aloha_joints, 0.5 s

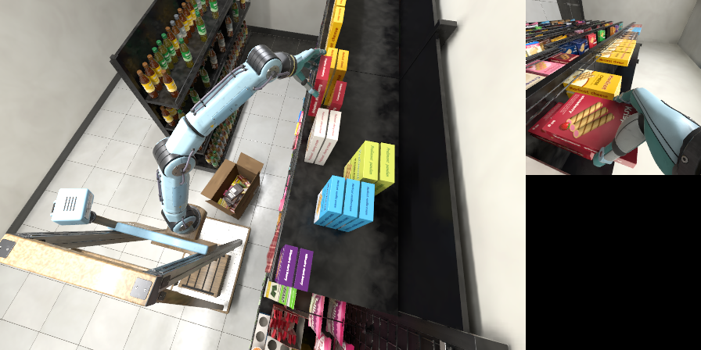R joints 38 15 -5 54 -1 49 -64, 658 -534 1801, 5 -82 -58, 100 5 1, 96, tips 15 -15 122, 21 105 125, 4 102 126, -12 102 122, -28 115 94. Torso joints 896. Camera 46 -499 2352, 38 10 -92, 24 -97 -1
[0.669, 0.258, -0.079, 0.935, -0.021, 0.849, -1.116, 1.00, 0.015, -0.015, 0.122, 0.021, 0.105, 0.125, 0.004, 0.102, 0.126, -0.012, 0.102, 0.122, -0.028, 0.115, 0.094, 0.896]

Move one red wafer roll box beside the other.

[0.685, 0.261, -0.086, 1.008, -0.011, 0.783, -1.116, 0.92, 0.011, -0.003, 0.123, 0.020, 0.095, 0.127, 0.006, 0.093, 0.126, -0.013, 0.099, 0.122, -0.028, 0.115, 0.094, 0.896]
